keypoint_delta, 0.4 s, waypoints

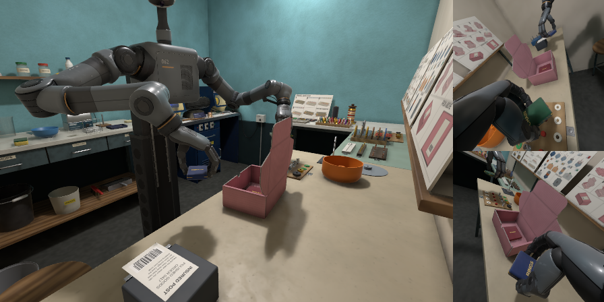R -83 229 568, -1 99 11, 99 0 10, 50, tips 17 13 123, 27 80 125, 6 80 124, -15 79 121. L 250 220 996, -6 100 -6, 2 6 100, 40, tips 17 -18 123, 26 -75 125, 6 -74 125, -15 -73 121. Base. Camera 1204, 0 30 96, 100 1 0

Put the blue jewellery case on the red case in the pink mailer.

R603517567513501473466501520t501519497i499488498m500496500r500497500 L431497409515498499497505530t501481496i499510498m500506499r500503499 B500500500
